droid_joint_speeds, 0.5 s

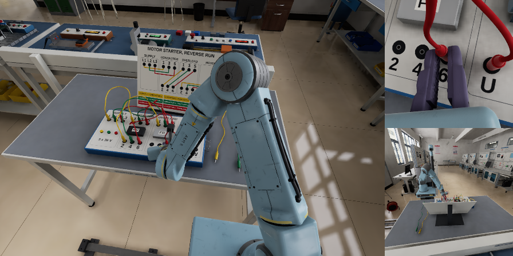R joints -22 49 41 133 67 -82 172, 427 352 867, 78 28 -57, 34 -94 1, 10. Torso joints 496. Base. Head 8 50. Camera 16 195 1479, 64 9 -76, 14 -99 0

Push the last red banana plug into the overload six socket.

[0.00, 0.01, 0.00, 0.00, 0.00, 0.00, 0.00, 1.00, 0.000, 0.000, 0.000, 0.000, 0.00, 0.00]
